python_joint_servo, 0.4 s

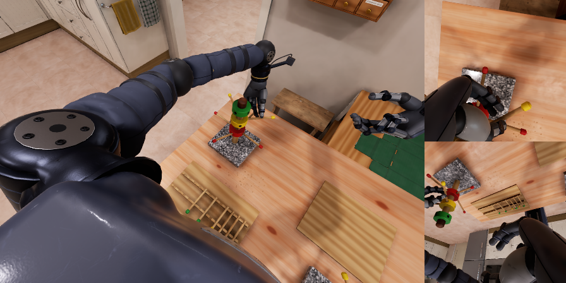R joints 77 30 -72 60 134 -99 112, 549 -65 435, -38 92 7, -32 -6 -94, 42, tips 15 18 125, 24 76 126, 7 75 125, -9 40 66, -21 39 59. L joints 64 26 -67 52 79 -91 69, 584 177 198, -56 -56 -62, -42 -45 79, 12, tips 15 -33 125, 23 -61 126, 7 -60 126, -10 -40 63, -22 -40 56. Torso joints 806. Base. Head 38 59. Camera 104 42 762, 41 32 -86, 61 -79 0
right.servo_j([1.347, 0.518, -1.252, 1.047, 2.332, -1.721, 1.957])
right.gripper.move(0.042)
right.move_thumb(0.015, 0.018, 0.125)
right.move_index(0.024, 0.076, 0.126)
right.move_middle(0.007, 0.075, 0.125)
right.move_ring(-0.009, 0.040, 0.066)
right.move_little(-0.021, 0.039, 0.059)
left.servo_j([1.118, 0.450, -1.168, 0.911, 1.373, -1.583, 1.197])
left.gripper.move(0.012)
left.move_thumb(0.015, -0.033, 0.125)
left.move_index(0.023, -0.061, 0.126)
left.move_middle(0.007, -0.060, 0.126)
left.move_ring(-0.010, -0.040, 0.063)
left.move_little(-0.022, -0.040, 0.056)
torso.move(0.806)
base.move(0.000, 0.000, 0.000)
head.move(0.660, 1.030)

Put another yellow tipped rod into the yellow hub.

right.servo_j([1.346, 0.519, -1.252, 1.047, 2.332, -1.720, 1.956])
right.move_thumb(0.015, 0.018, 0.124)
left.servo_j([1.183, 0.429, -1.185, 0.865, 1.395, -1.572, 1.061])
left.move_middle(0.007, -0.060, 0.125)
left.move_ring(-0.010, -0.040, 0.065)
left.move_little(-0.022, -0.040, 0.059)
torso.move(0.807)
